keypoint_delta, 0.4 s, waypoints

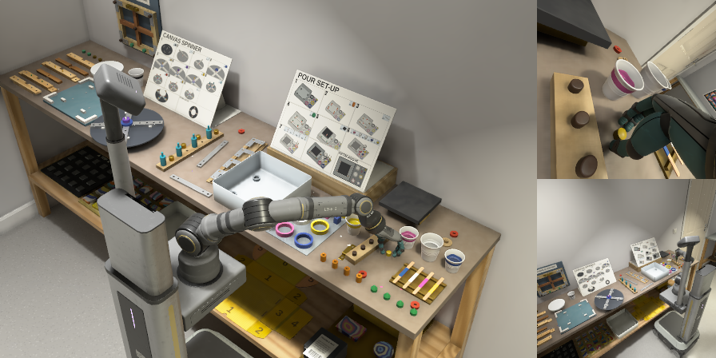R 372 1385 1422, 0 100 0, 98 0 -19, 24, tips 13 21 105, 20 58 106, 5 57 106. Base. Camera 2248, 0 61 79, 100 1 0

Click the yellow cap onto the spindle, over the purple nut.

R500502500517499496483499503t500508499i500490499m500490500 B500500500
